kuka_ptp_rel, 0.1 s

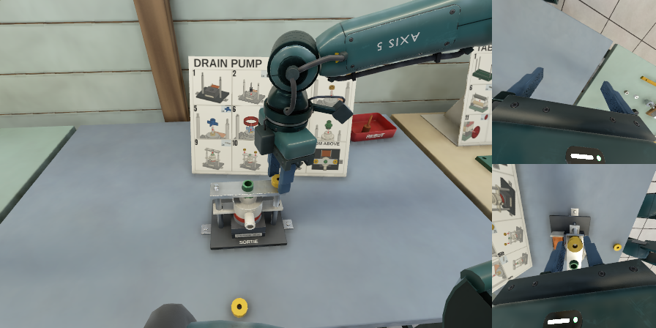R joints 127 40 -124 116 -68 72 151, 395 -165 950, 0 0 -100, -100 -6 0, 36. L joints 105 71 -86 108 101 -106 39, 401 348 1014, 0 0 -100, 0 100 0, 110. Torso joints 330. Base. Head -16 42. Camera 110 -23 1265, 72 -20 -67, -27 -96 0

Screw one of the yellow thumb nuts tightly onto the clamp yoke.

R: PTP_REL {A1 -1.30, A2 0.50, A3 1.55, A4 -0.11, A5 -0.76, A6 1.17, A7 -11.56}
R: GRIP(37.0)
L: PTP_REL {A1 -0.03, A2 -0.03, A3 -0.02, A4 -0.07, A5 -0.02, A6 0.02, A7 -0.05}
